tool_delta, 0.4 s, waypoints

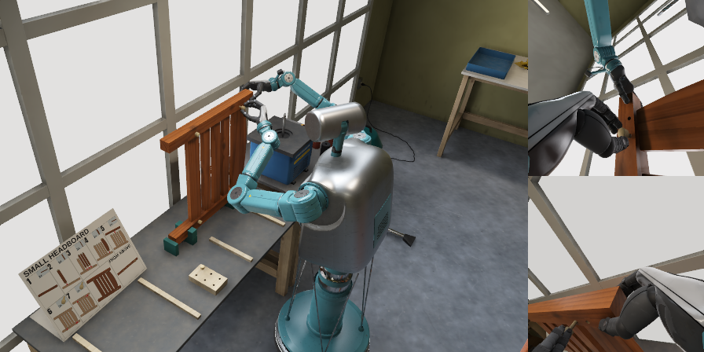R -27 932 1881, -50 34 -80, -85 0 53, 38, tips 16 18 124, 21 71 126, 5 72 125. L -26 935 1777, -85 -1 53, -47 50 -73, 16, tips 14 -30 124, 17 -62 125, 4 -60 124. Base. Camera 1474, 3 59 81, 100 -6 0

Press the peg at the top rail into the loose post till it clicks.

R500500501500500500485t503538487i499475491m500483494 L502502484500500500509t501503500i503495500m500494501 B500500500
